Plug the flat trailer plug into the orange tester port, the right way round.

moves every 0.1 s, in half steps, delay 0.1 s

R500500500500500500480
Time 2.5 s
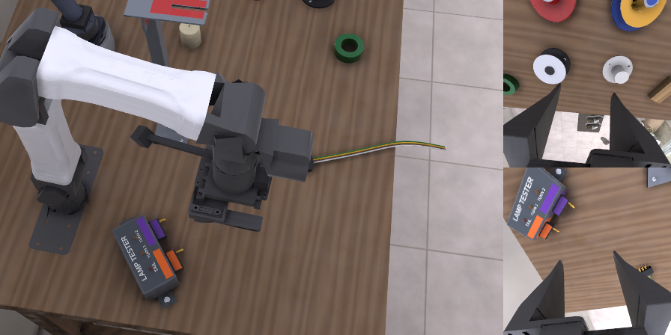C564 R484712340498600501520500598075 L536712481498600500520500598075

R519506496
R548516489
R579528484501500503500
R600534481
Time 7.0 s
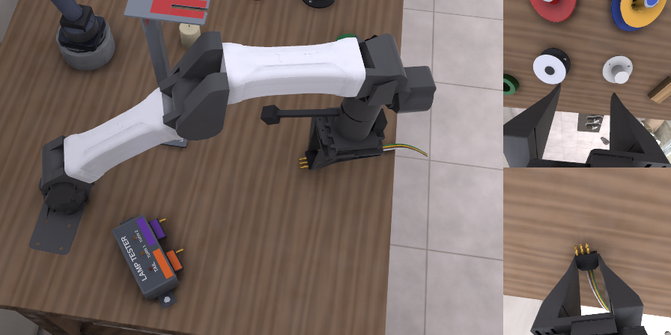C564 R527732366491600497484501599031 L536712481498600500520500598075

hold
hold
hold
R495502465
R490502433498500503500
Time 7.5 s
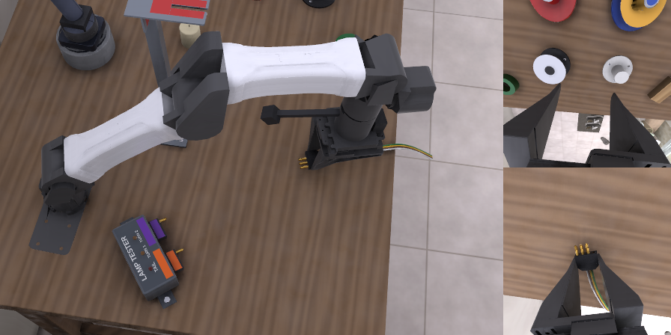C564 R527732365491600497484501599031 L536712481498600500520500598075

R485500405
R482494396501500503500
R467490395498496503500
R450490406497492505500
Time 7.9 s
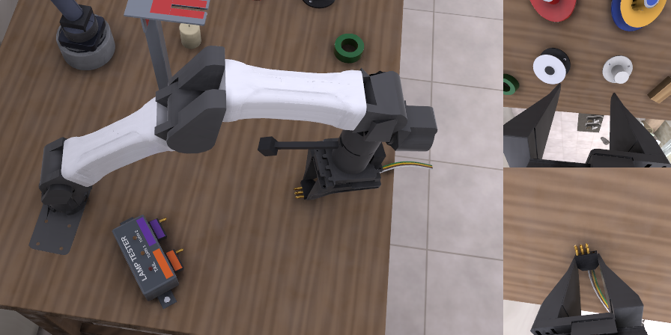C564 R523733344487599497484501599031 L536712481498600500520500598075

R430492418495488507500
R415494430494484508500
R403498444492480512500
R395504455494478513500
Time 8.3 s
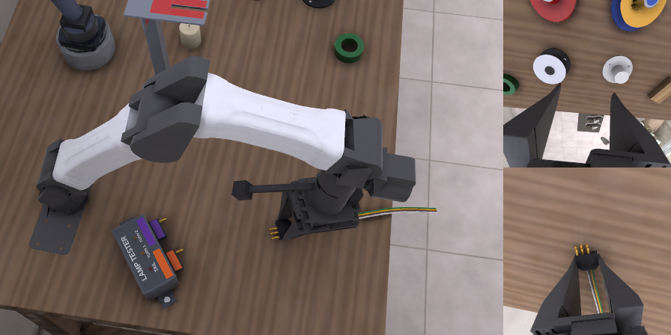C564 R509733332483598492475503597031 L536712481498600500520500598075

R391512472494474513500
R393518487494472513500
R407520495495474511500
R426518498495478507500
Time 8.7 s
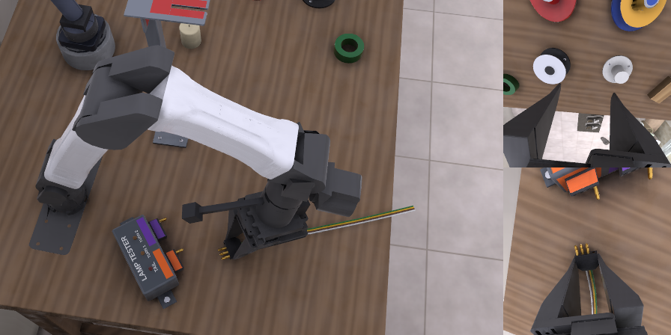C564 R489736327476596485458504591031 L536712481498600500520500598075

R457510502498486503500
hold
hold
R498498499
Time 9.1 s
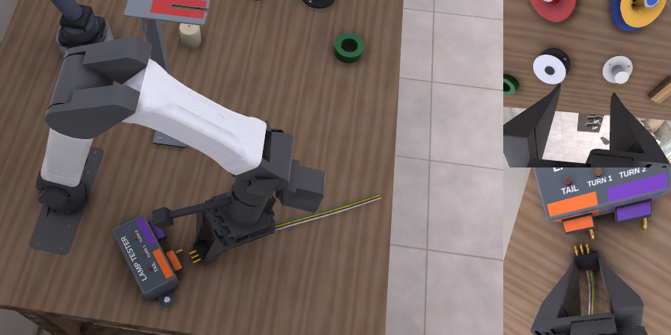C564 R481738327475595482452504588033 L536712481498600500520500598075

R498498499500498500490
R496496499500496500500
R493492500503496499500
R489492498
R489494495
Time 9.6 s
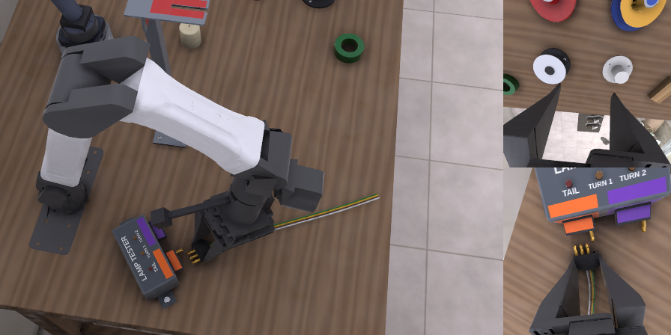C564 R481737327475595483451503587034 L536712481498600500520500598075

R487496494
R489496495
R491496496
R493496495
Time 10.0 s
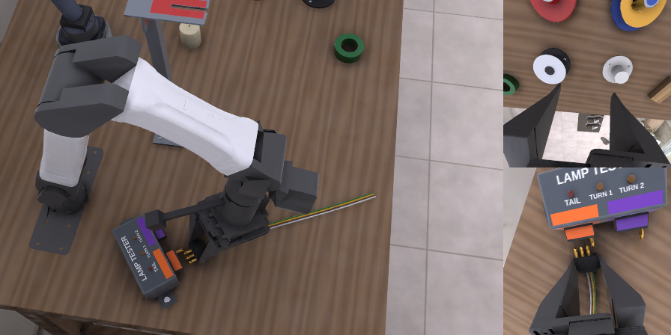C564 R478736326475595483451502587034 L536712481498600500520500598075

hold
hold
hold
R496498495
R495498494498500499500
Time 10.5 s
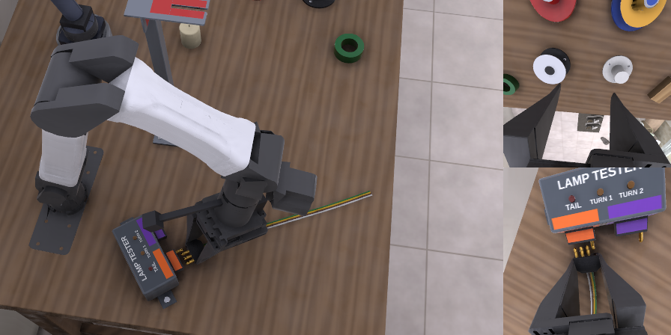C564 R478736326475595483451502587034 L536712481498600500520500598075

R493498493
R495498494
R495498494
R493496495499500502500
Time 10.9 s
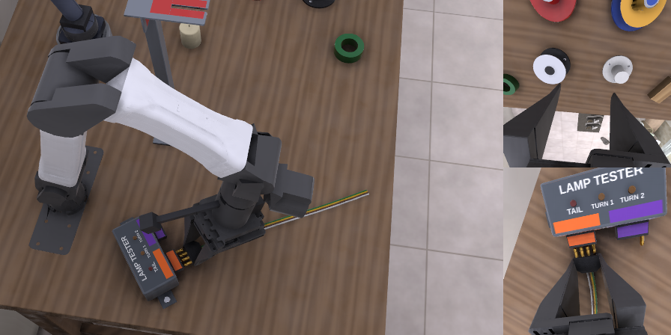C564 R477736325475595483451503587034 L536712481498600500520500598075

R483492493498500506500
R470486491497500512500
R447478486494500523500
R426468481492498533500
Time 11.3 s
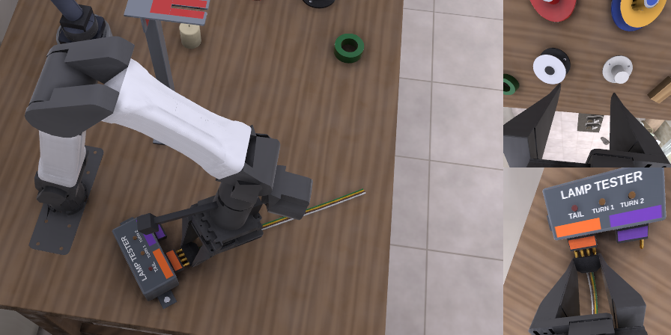C564 R476736324474595483451502587034 L536712481498600500520500598075

R423466482491498535500
hold
R425468483491500535500
hold
R420464482490500537500
R397452474486498549500
R373440467484498562500
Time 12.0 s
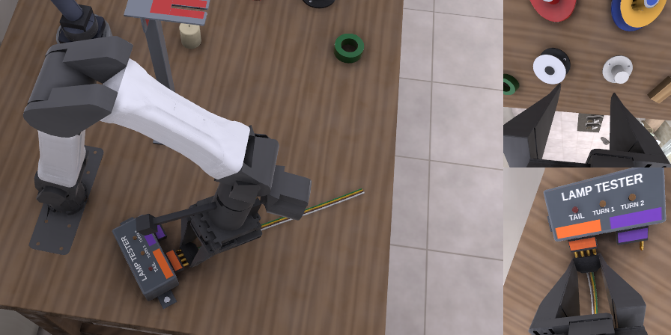C564 R475735324473595482451502587034 L536712481498600500520500598075

R350424461483496575500
R330408455480494586500
R315392452478492596500
R303380448477492608500
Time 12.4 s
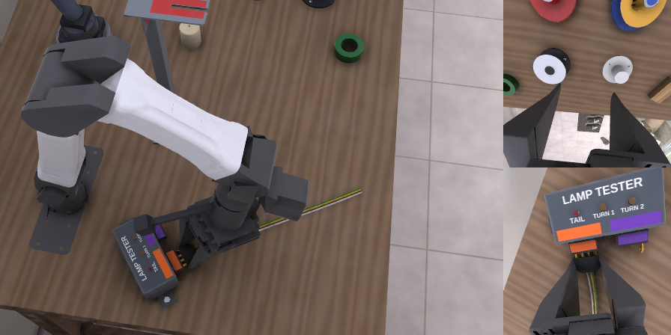C564 R474735323472594482451502587034 L536712481498600500520500598075

R297370446478484614500
R291364445479480619500
R291362445475488618500
R294362444473496617500
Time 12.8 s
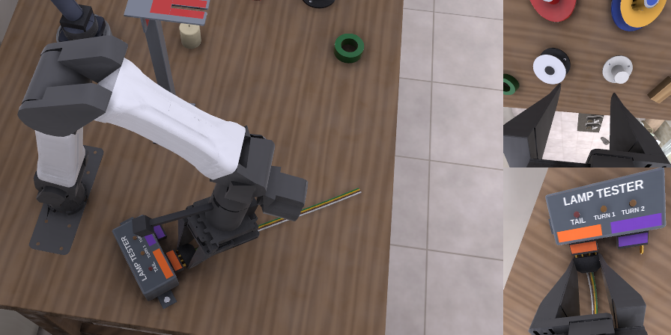C564 R473735323472594482450502587034 L536712481498600500520500598075

R291362445478486618500
R289364448483474621500
R291364448478484618500
R295364445472496616500
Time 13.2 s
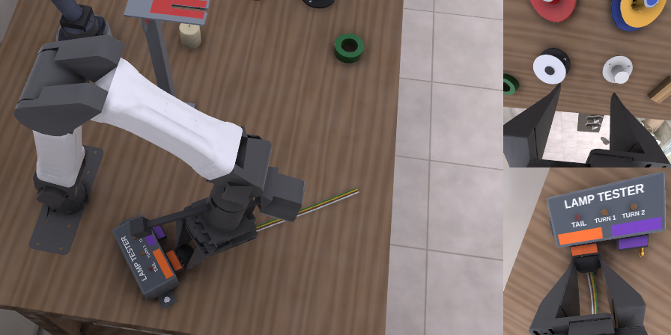C564 R472735323473595482450502586034 L536712481498600500520500598075

R293366449476488617500
R291368452482476619500
R295366450479486616500
R296366448474494616500
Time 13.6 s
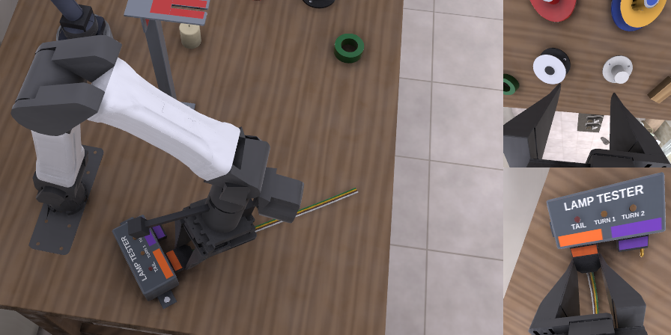C564 R472735322474595482451503587034 L536712481498600500520500598075

R295368450478486618500
R288370452483478621500
R295368450479486616500
R295368450474494616500
R292368450479486616500
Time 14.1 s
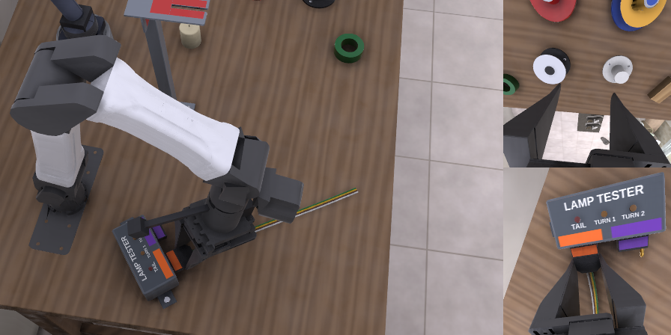C564 R473735322474595482451503587034 L536712481498600500520500598075

R288370452482478619500
R292370450481484617500
R296372451477494615500
R319382457479496602500
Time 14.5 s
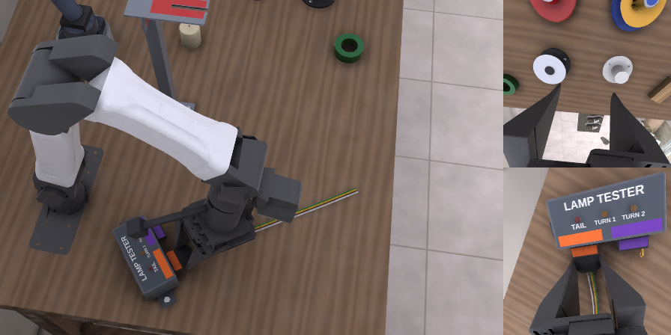C564 R473735322475595482451503587034 L536712481498600500520500598075

R341398464483494590500
R366414469485494575500
R392428475489496563500
R419444481491496549500
R446458487493498532500
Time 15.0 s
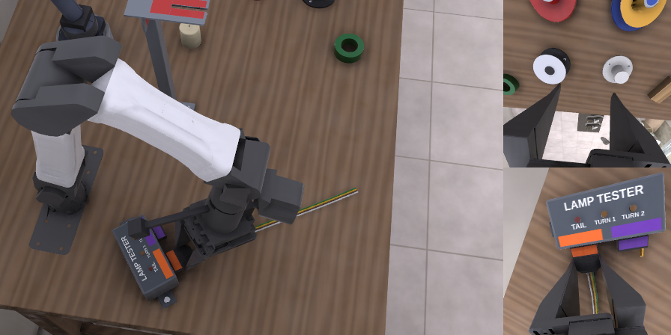C564 R473735323474595484451501587034 L536712481498600500520500598075

R471470493494498515500
R498486499499498502500
R524500504501498488500
R540510505503500478500
R522504500499500487500
R499498494498500499500
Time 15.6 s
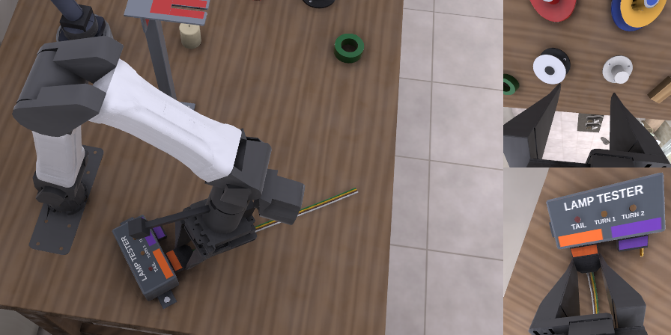C564 R474735323476596484450502587034 L536712481498600500520500598075

R493498495499500502500
R497498498497500501500
hold
hold
R498498496498500499515
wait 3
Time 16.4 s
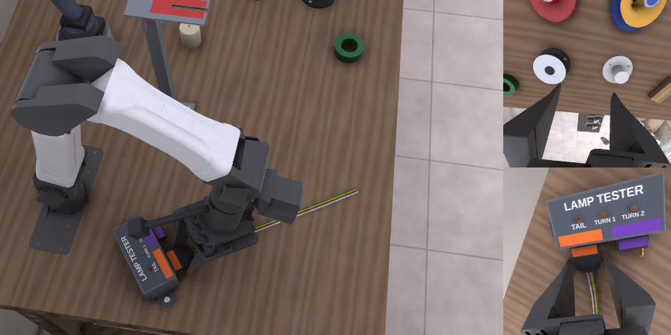C564 R474735323476596484451502587049 L536712481498600500520500598075

R498496499
R504476501
R511452505
R527430511
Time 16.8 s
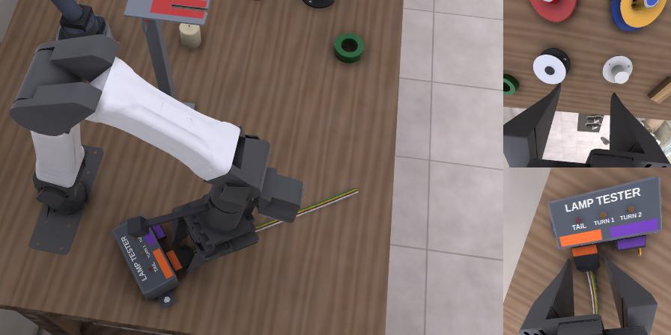C564 R475731324475596484451502587049 L536712481498600500520500598075

R533420515498500499500
R530426516
R523442516
R512468511
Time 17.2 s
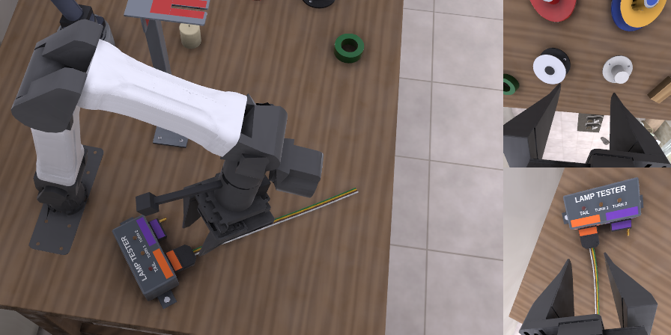C564 R481717327476596483451503587049 L536712481498600500520500598075

R505488506
hold
hold
hold
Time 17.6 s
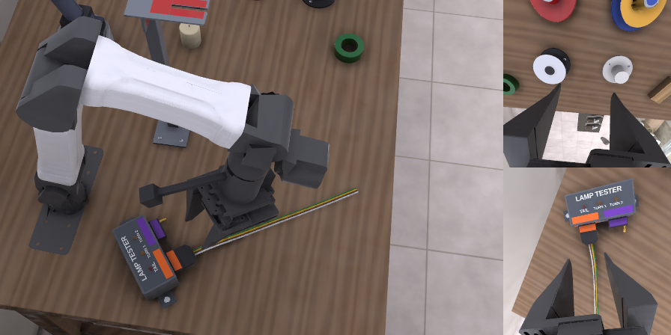C564 R481716327476595483450503587049 L536712481498600500520500598075

hold
hold
hold
hold
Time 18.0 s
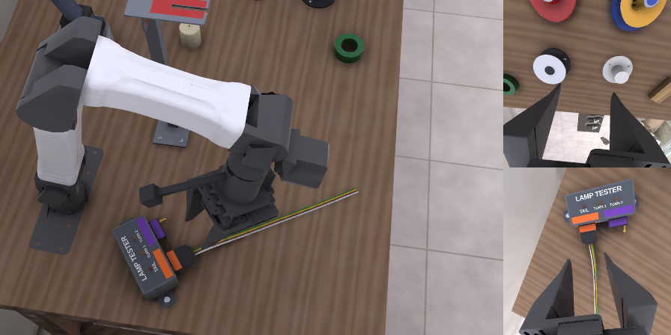C564 R481716327476595483450503587049 L536712481498600500520500598075

hold
hold
hold
hold
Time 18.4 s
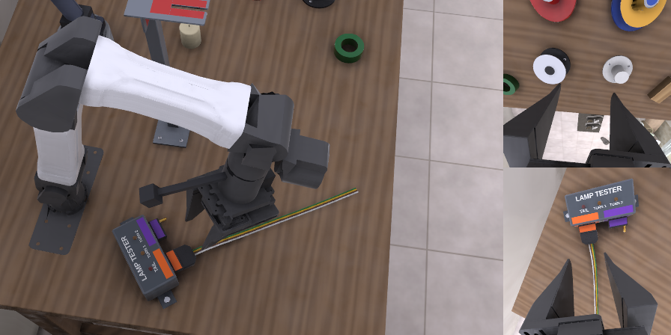C564 R481716327476595483450503587049 L536712481498600500520500598075

done
